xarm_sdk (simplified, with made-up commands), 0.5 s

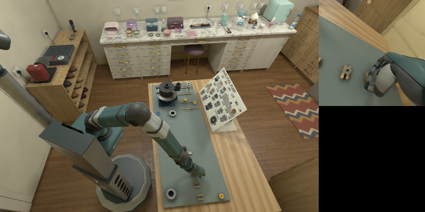R 95 -597 903, 0 0 -100, 3 -100 0, 5, tips 17 32 107, 19 60 108, 6 44 68. Base. Camera -245 -501 1921, 58 24 -78, 37 -93 0
arm.set_servo_cartesian([95.3, -597.2, 902.7, -179.8, -0.1, 1.8])
arm.set_gripper_position(40)
arm.move_thumb(17.5, 32.0, 106.8)
arm.move_index(18.5, 59.5, 108.2)
arm.move_middle(6.3, 43.6, 68.2)
base.move(0.0, 0.0, 0.0)

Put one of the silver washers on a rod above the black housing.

arm.set_servo_cartesian([121.8, -579.7, 945.5, -179.9, -0.1, 4.6])
arm.set_gripper_position(8)
arm.move_thumb(17.5, 34.0, 105.4)
arm.move_index(18.4, 56.0, 107.2)
arm.move_middle(6.3, 43.6, 68.8)
